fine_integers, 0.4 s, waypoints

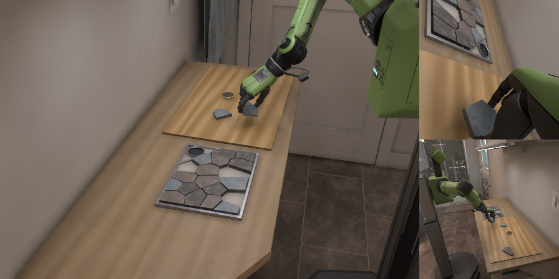R 402 -305 69, 23 -28 -93, 81 59 2, 31, tips 15 15 125, 15 77 125, 7 45 62, -10 43 55. Base. Camera 479 960 732, 3 -85 -53, -100 -4 1
40247,-30461,6868,12669,24862,-2091,3144,1541,1461,12456,1517,7746,12520,660,4464,6249,-1006,4304,5549,0,0,0

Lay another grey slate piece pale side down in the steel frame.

43759,-31065,7141,6470,27269,-1192,1632,1632,3291,12202,1692,5933,12212,661,4421,6273,-1001,4225,5600,-4,0,-1
